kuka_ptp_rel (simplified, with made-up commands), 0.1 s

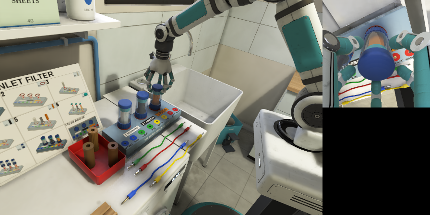R joints 19 34 95 0 52 167, 601 -182 163, 0 0 -100, -100 10 0, 70, tips 0 -42 146, 40 -13 146, 25 35 146, -25 35 146, -41 -14 146. Torso joints 746. Base. Camera 350 576 599, 23 -79 -57, -92 -36 14

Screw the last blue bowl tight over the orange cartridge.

PTP_REL {A1 -0.06, A2 -0.01, A3 0.02, A4 -0.08, A5 0.02, A6 -9.44}
GRIP(70.2)
